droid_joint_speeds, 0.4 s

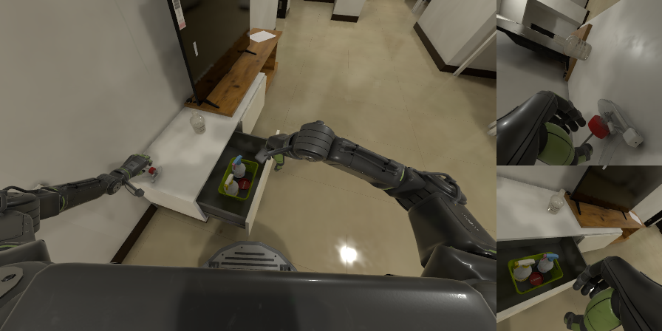R joints 55 36 -62 127 38 -90 55, 418 -69 691, -1 0 -100, 94 35 -1, 34, tips 15 22 125, 21 71 126, 4 71 125, -13 72 121, -27 74 109. L joints 48 59 -99 54 75 20 -12, 534 523 452, 44 29 -85, -85 45 -28, 26, tips 15 -26 124, 21 -67 125, 4 -68 125, -13 -68 122, -27 -70 109. Torso joints 180. Base. Camera 92 4 1138, 57 2 -82, 4 -100 0

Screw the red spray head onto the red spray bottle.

[0.00, 0.00, 0.00, 0.00, 0.00, 0.00, 0.00, 0.64, 0.000, 0.000, 0.000, 0.000, 0.000, 0.000, 0.000, 0.000, 0.000, 0.000, 0.000, 0.000, 0.000, 0.000, 0.000, 0.02, -0.24, -0.23, -0.46, -0.28, 0.19, 0.51, 0.73, 0.000, 0.000, 0.000, 0.000, 0.000, 0.000, 0.000, 0.000, 0.000, 0.000, 0.000, 0.000, 0.000, 0.000, 0.000, 0.000, 0.000, 0.000, 0.000]
